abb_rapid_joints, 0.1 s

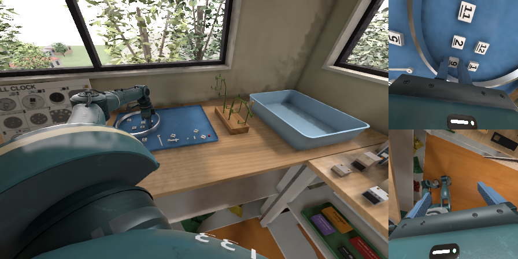R joints 153 58 -115 100 -53 114 -137, 349 -312 404, 0 0 -100, 0 -100 0, 110. L joints 62 79 -75 48 95 -77 114, 359 703 18, 0 0 -100, 54 84 0, 21. Torso joints 329. Base. Head 45 38. Camera 90 61 490, 56 56 -62, 71 -71 0
T_ROB_R: MoveAbsJ [152.5,58.2,-114.6,99.9,-53.3,113.9,-137.4], vmax, fine, tool0;
T_ROB_R: g_MoveTo 110.0;
T_ROB_L: MoveAbsJ [62.2,78.8,-75.5,47.5,95.1,-77.1,114.5], vmax, fine, tool0;
T_ROB_L: g_MoveTo 21.4;
Set_torso [329.5];
Set_base [0.0,0.0,0.0];
Set_head [45.0,38.1];

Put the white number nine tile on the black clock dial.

T_ROB_R: MoveAbsJ [152.6,58.3,-114.6,99.9,-53.3,113.9,-137.4], vmax, fine, tool0;
T_ROB_L: MoveAbsJ [63.6,79.8,-74.8,48.9,93.9,-78.9,115.1], vmax, fine, tool0;
T_ROB_L: g_MoveTo 10.0;
